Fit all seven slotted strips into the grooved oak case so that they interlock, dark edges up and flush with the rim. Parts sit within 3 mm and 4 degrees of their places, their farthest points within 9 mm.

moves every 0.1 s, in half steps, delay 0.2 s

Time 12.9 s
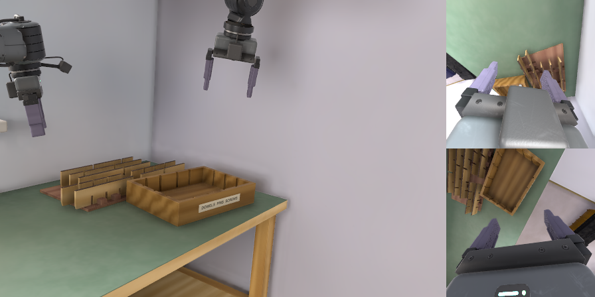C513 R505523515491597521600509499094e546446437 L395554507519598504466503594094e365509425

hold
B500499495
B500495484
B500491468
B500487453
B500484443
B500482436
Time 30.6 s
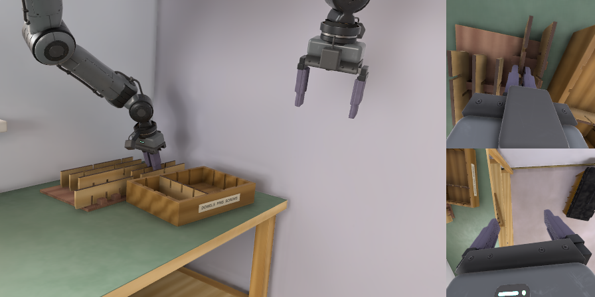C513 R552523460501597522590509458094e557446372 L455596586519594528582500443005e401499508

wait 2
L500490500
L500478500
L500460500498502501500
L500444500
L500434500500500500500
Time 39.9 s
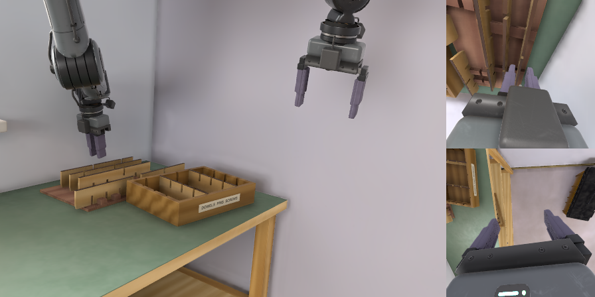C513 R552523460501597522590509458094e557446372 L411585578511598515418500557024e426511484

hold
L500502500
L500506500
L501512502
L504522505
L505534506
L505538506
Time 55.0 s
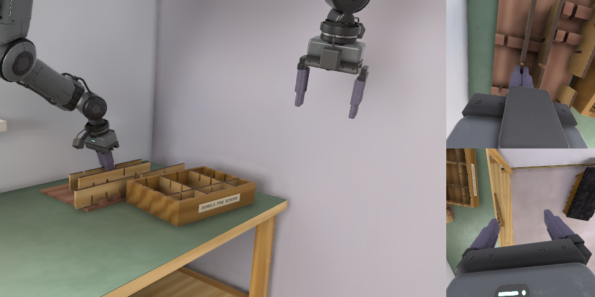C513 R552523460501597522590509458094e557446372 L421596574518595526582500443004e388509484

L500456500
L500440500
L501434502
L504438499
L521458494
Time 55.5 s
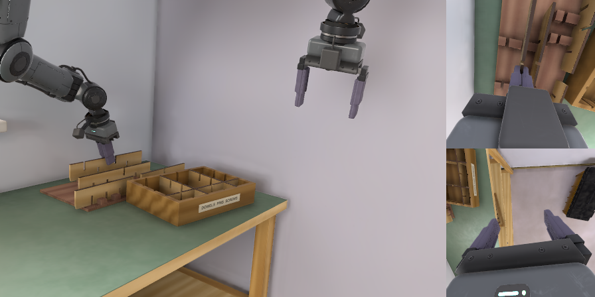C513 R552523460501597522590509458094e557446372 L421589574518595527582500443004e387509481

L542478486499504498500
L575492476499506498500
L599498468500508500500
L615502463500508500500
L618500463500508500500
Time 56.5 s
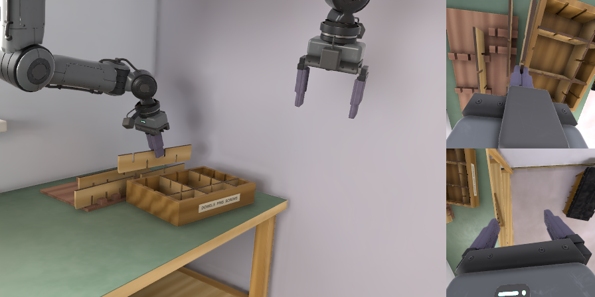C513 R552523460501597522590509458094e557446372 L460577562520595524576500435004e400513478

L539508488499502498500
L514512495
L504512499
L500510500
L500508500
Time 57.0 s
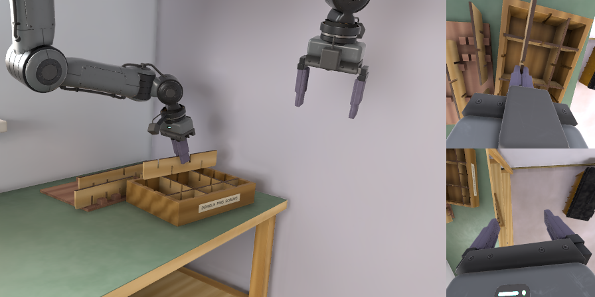C513 R552523460501597522590509458094e557446372 L479579555522595523573500431004e405513481

hold
hold
hold
hold
L498502501501500502500
L498506501
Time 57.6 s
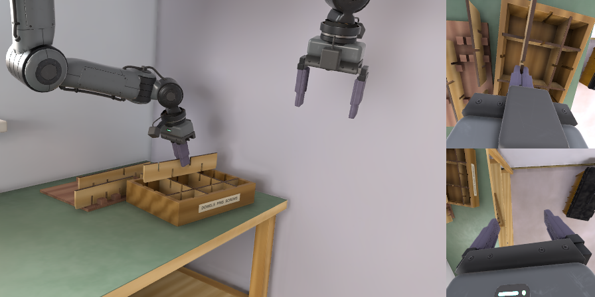C513 R552523460501597522590509458094e557446372 L479580555522595523573500431004e405513481

L498514501
L499522498
L499526498
L499530498
L498538497
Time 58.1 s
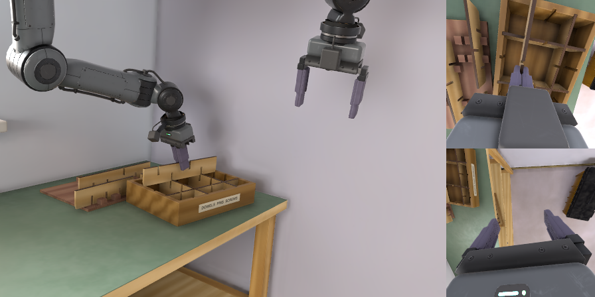C513 R552523460501597522590509458094e557446372 L479583555522595524573500431004e405512482

L498538497
L498536497
L498536497
L498536497
L496532498
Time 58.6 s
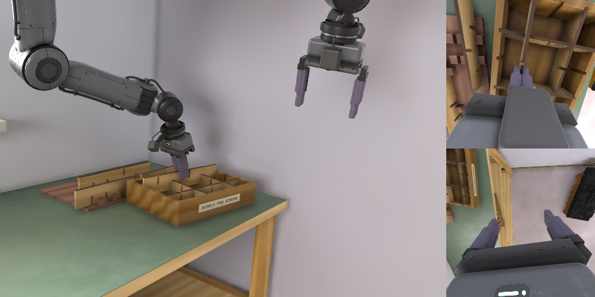C513 R552523460501597522590509458094e557446372 L479591555522594524573500431004e405512484

L495524496
L496518495
L495514494
L495514494
hold
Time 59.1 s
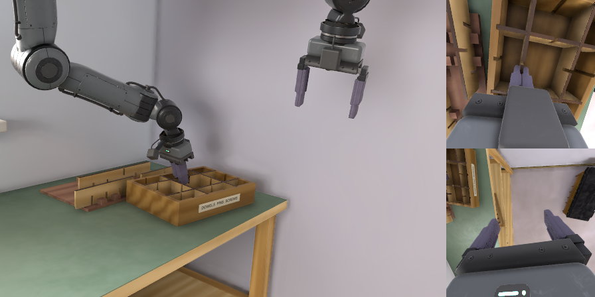C513 R552523460501597522590509458094e557446372 L479595555523594524573500431004e406512484

hold
L496508495500500503519
L498506497
L498504497498500501500
L499500498
hold
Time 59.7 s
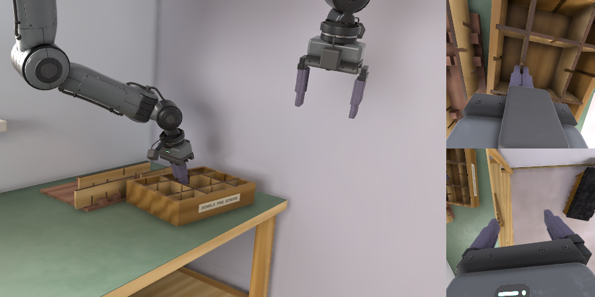C513 R552523460501597522590509458094e557446372 L479595555522594525573501431004e406512485

L502500499500500500500
hold
L500500500
hold
hold
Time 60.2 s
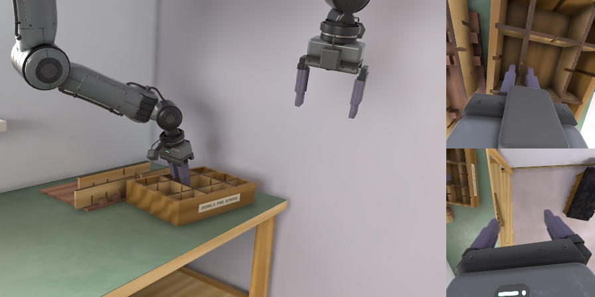C513 R552522460501597522590509458094e557446372 L479595555522594524573501431023e406512484

hold
L498488497
L495474494
L490458490
L483448491
L473452511500496500500
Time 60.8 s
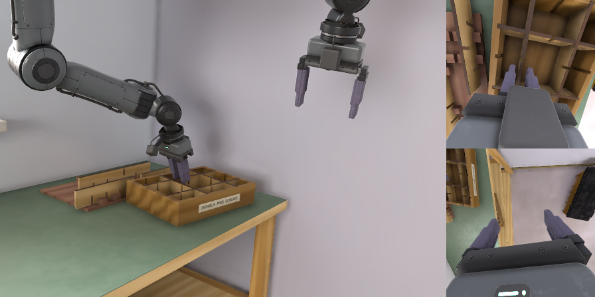C513 R552523460501597522590509458094e557446372 L478591554522594524573501431023e404512483

L462466539500492500500
L455482567499488498500
L449496582500486497500
L450504583502488499500
L455508572500488500500
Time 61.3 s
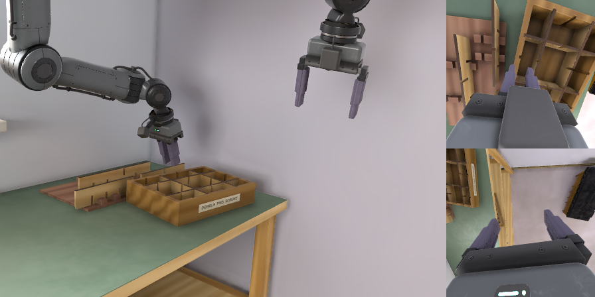C513 R552523460501597522590509458094e557446372 L469582564521594526577500437023e402512482

L472510546500492500500
L489512518
L497510502
L500506500
hold
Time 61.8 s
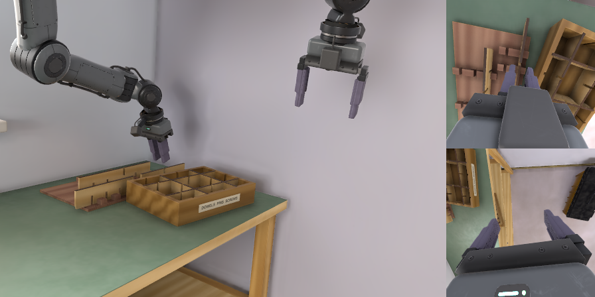C513 R552523460501597522590509458094e557446372 L460584577520594527582500442023e403509491

hold
hold
L501506502
L502512503500498500500
L505522506
L507532510
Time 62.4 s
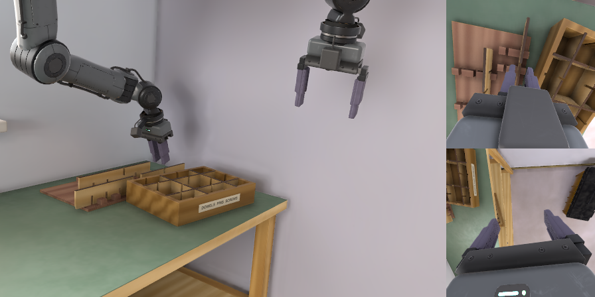C513 R552523460501597522590509458094e557446372 L461585577520594527582500442023e403509491

L508536511
L507536510
L503526508
L504514505
L501506502
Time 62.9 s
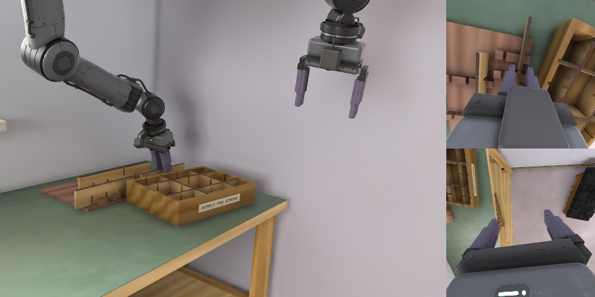C513 R552523460501597522590509458094e557446372 L462593579520594528582500443023e407508495

hold
hold
hold
L500500500500500500476
hold
hold
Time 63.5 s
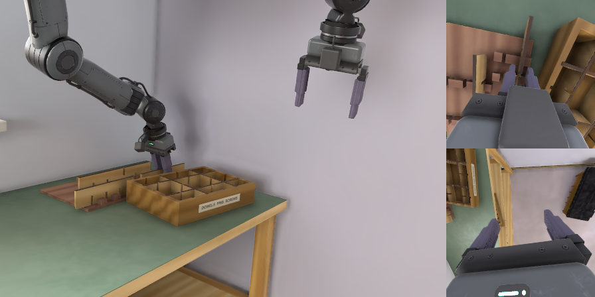C513 R552523460501597522590509458094e557446372 L463596580520594528582500443023e408507496

hold
hold
hold
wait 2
L502492499
L500478500
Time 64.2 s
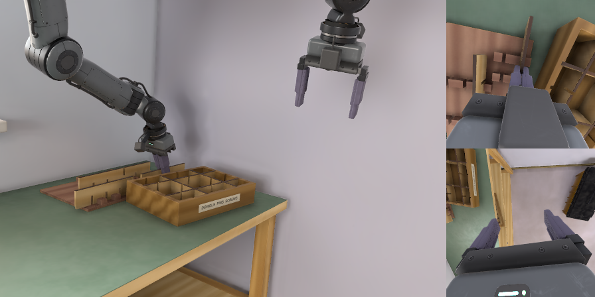C513 R552523460501597522590509458094e557446372 L463596580520594528582500443005e408507496

L500460500
L501444502
L501436502
L500438497500498500500
L502454486500488500500
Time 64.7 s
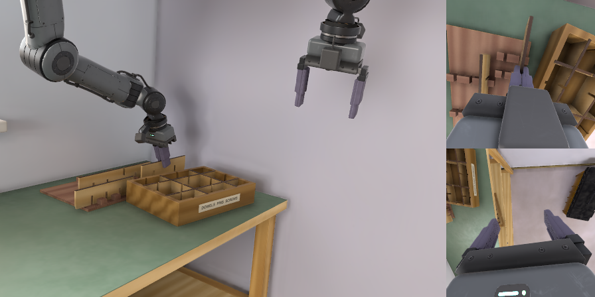C513 R552523460501597522590509458094e557446372 L463589580520594528582500443005e406508494

L507474470500472500500
L512490443500450500500
L514498419501432502500
L516502405501420502500
L516500399500416500500
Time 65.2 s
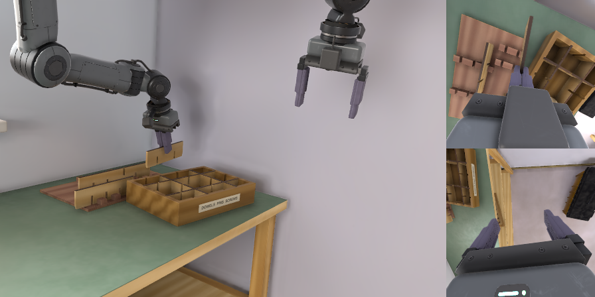C513 R552523460501597522590509458094e557446372 L464576575515594531590500457005e405512485

L518500395500414500500
L517500397500414500500
L516500405500420500500
L514502416500430500500
L511506442501452502500
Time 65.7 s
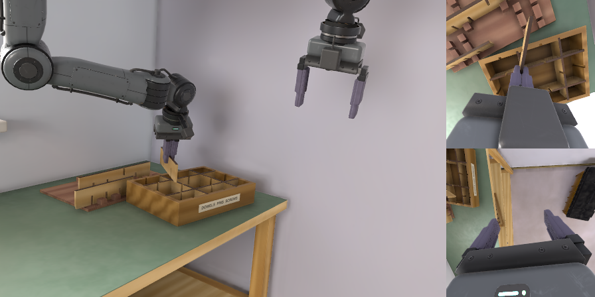C513 R552523460501597522590509458094e557446372 L469577548489594532594500533005e400512482

L507510470500474503500
L503510490500488500500
L500512497
L498510501
L501506502
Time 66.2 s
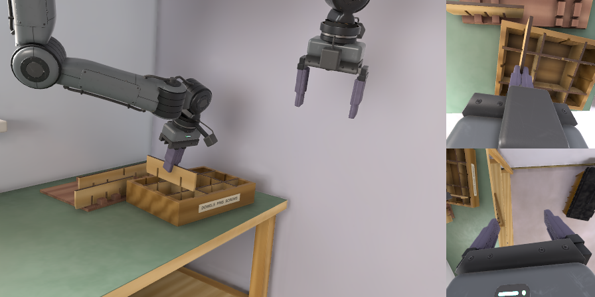C513 R552523460501597522590509458094e557446372 L471578531475594524568500573005e405511486

hold
hold
hold
L498502501
L498506501499500498500
L499514498
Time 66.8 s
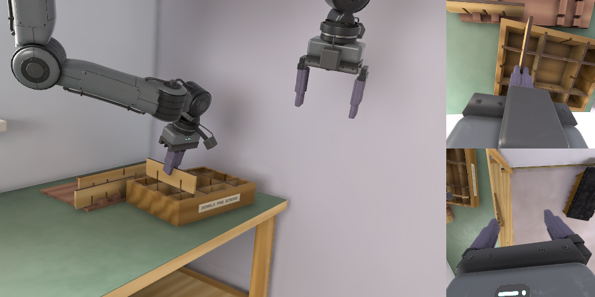C513 R552523460501597522590509458094e557446372 L471580531475594524569500573005e405512485

L499522498
L500526500
L500528500499500498500
L500534500
L499538498
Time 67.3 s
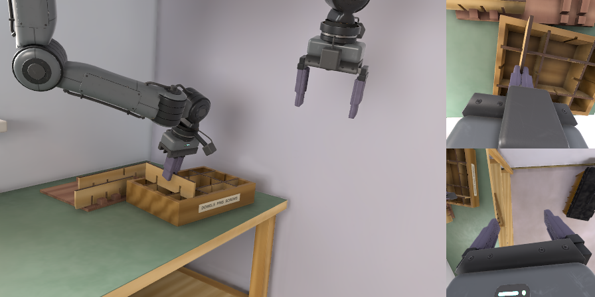C513 R552522460501597522590509458094e557446372 L471584531475594523569500573005e406512483

L498538501500500500500
L498538501e510504493
L497534500
L499528498
L499524498
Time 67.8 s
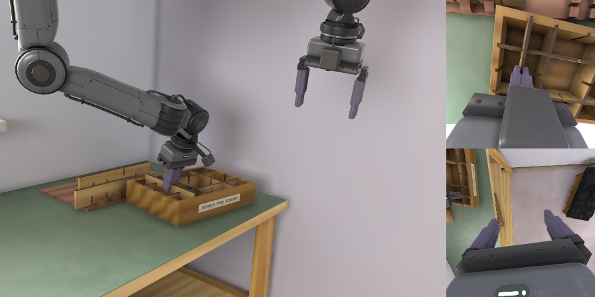C513 R552523460501597522590509458094e557446372 L471592531476594523569500573005e409513480

L499518498
L496514498
hold
L496512498
hold
hold
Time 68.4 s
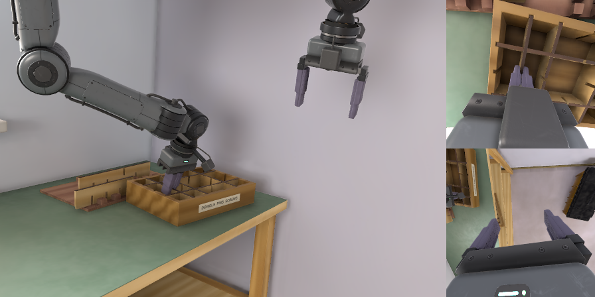C513 R552523460501597522590509458094e557446372 L471595531476594523569500573005e410514479

L499510498500500500519
L499506498
L502504499
L502502499
hold
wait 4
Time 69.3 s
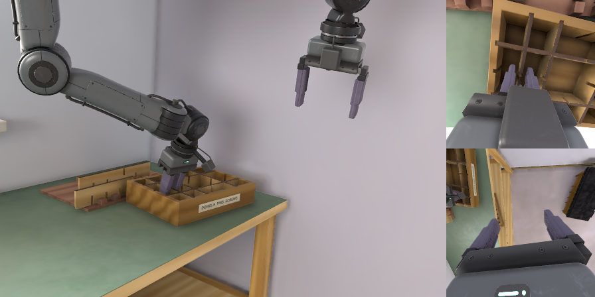C513 R552522460501597522590509458094e557446372 L471595530476594523569500573024e410514479

L503486498
L508468494
L512454489
L512446489498502501500
L498454501498512501500
L479472519499524498500
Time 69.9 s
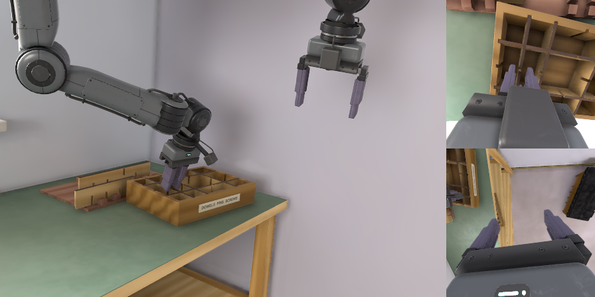C513 R552522460501597522590509458094e557446372 L473589529476594523569500573024e408513481

L450490540499544498500
L429498559500562500500
L417500569500572500500
L411500575499576498500
L408500578499578498500e473502435
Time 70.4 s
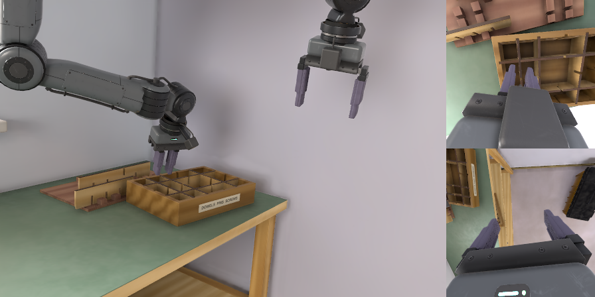C513 R552523460501597522590509458094e557446372 L464582537485595529589500546024e395512478

L407500576500578500500
L406500574500578503500
L414502565498574501500
L430504551499558498500
L451506535500542500500
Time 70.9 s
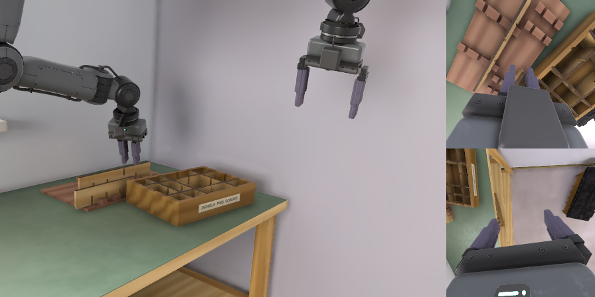C513 R552523460501597522590509458094e557446372 L439582557508595531597501474024e389513466

L475510519498524501500
L489510508498508501500
L498510501500502500500
L499508498
L500504500
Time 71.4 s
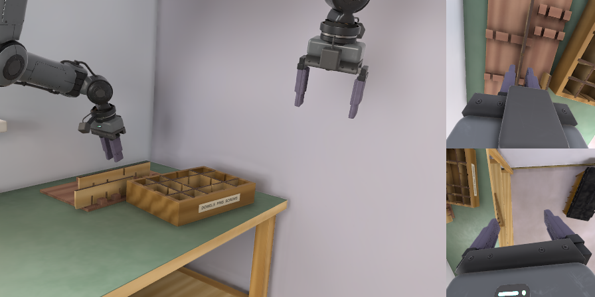C513 R552523460501597522590509458094e557446372 L427583566518595525582500443024e387511475

hold
hold
hold
L501504502
L502512503
L504524505
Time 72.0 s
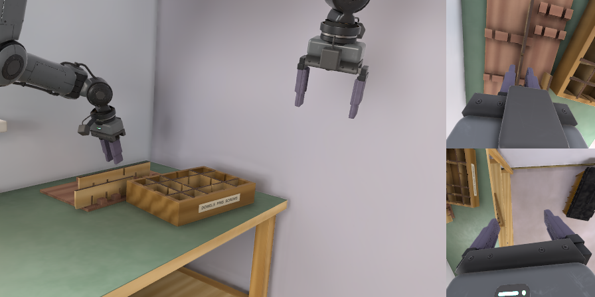C513 R552523460501597522590509458094e557446372 L427585566518595525582500442024e386510475

L506534505502500499500
L508538507
L507536510
L506524508
L504514505
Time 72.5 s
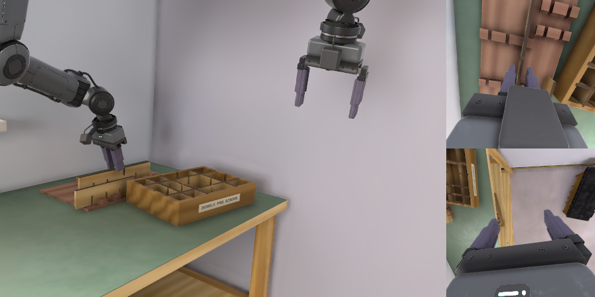C513 R552523460501597522590509458094e557446372 L428592567518595526582500443024e387510478

L501508502
hold
hold
L500500500500500500476
hold
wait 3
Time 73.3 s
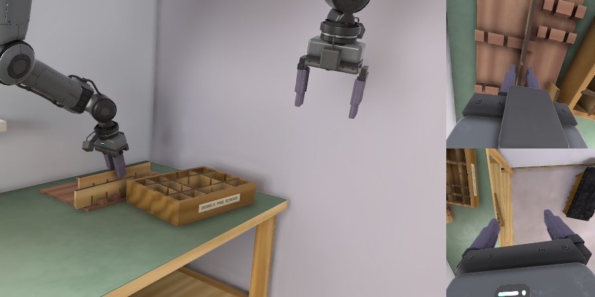C513 R552523460501597522590509458094e557446372 L429596569518595526582500443024e388510480

hold
hold
hold
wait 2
L500488500
L500474500
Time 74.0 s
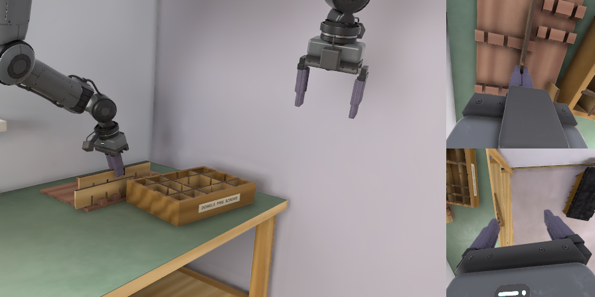C513 R552523460501597522590509458094e557446372 L429596569518595526582500443004e388510480

L498456501
L500440500
L500432500
L506438498
L522458493
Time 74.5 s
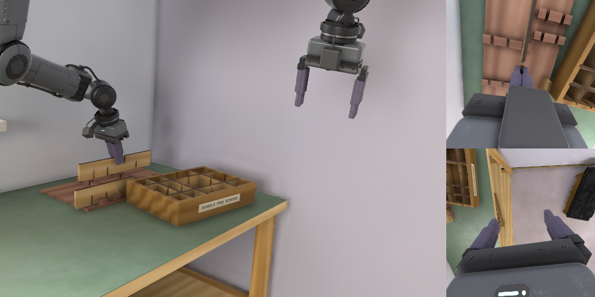C513 R552523460501597522590509458094e557446372 L429586569518595526582500443004e388510478

L543480484498504501500
L574494471500506500500
L599498465499506498500
L614500458499508498500
L620500459500510500500
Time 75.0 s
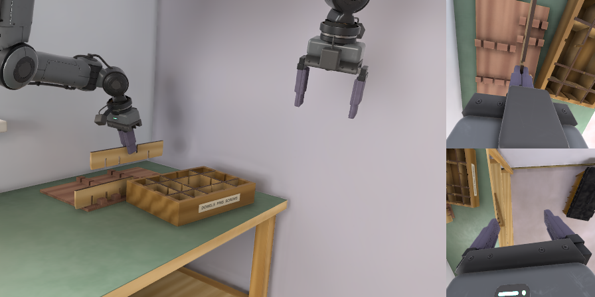C513 R552523460501597522590509458094e557446372 L439577565518595526581500441004e392512476

L620502456500510500500
L617500456502508499500
L610500459500508500500
L598500463500508500500
L569502475
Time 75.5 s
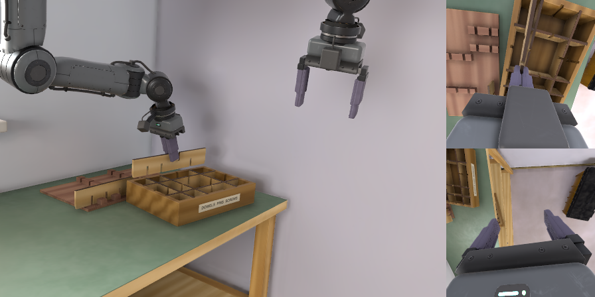C513 R552523460501597522590509458094e557446372 L474577552521595524575500434004e401514476

L536508485499502498500
L515512493499502498500
L506514498
L500512500
L500506500
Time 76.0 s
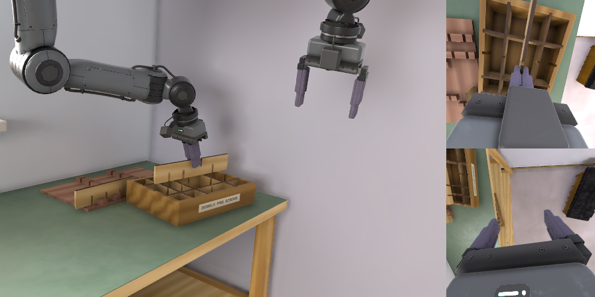C513 R552523460501597522590509458094e557446372 L488579547522595523573500431004e407513480

hold
hold
L498500501
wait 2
L500502500
L500506500
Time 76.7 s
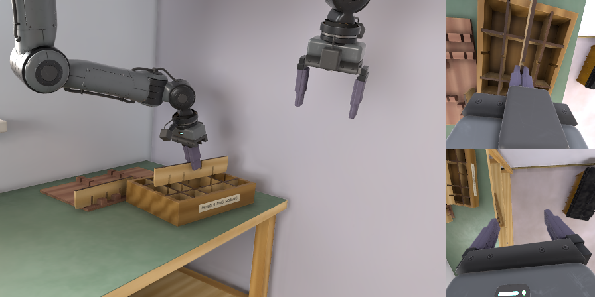C513 R552523460501597522590509458094e557446372 L488580547522595523573499431004e407513480

L502514499
L502520499
L499526498501500502500
L497530500
L499536498
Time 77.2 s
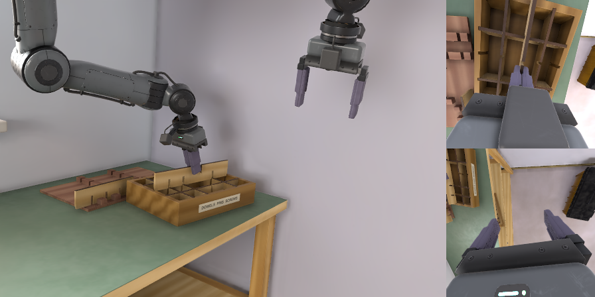C513 R552523460501597522590509458094e557446372 L488583547522595522573500431005e407513481

L498536497
L495540496
L494550495
L494550495
L495532496
